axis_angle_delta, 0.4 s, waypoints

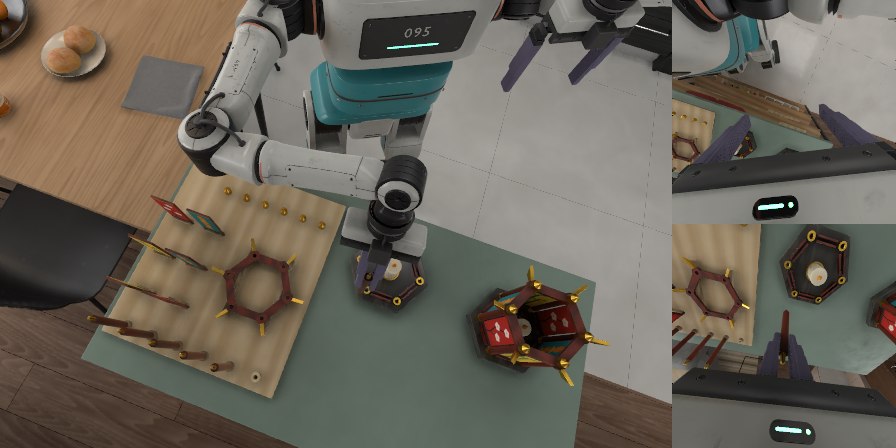R 549 -145 1050, 32 -13 -94, 40 92 1, 15. L 242 236 1183, 0 0 -100, 0 100 0, 128. Base. Camera 674 -260 1772, -32 10 -94, 16 99 5

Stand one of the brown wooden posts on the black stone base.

right position: -6.8 12.2 1.0; rotation: -0.10 0.99 -0.09 0.7; gripper: 0.0
left position: 0.0 0.0 0.0
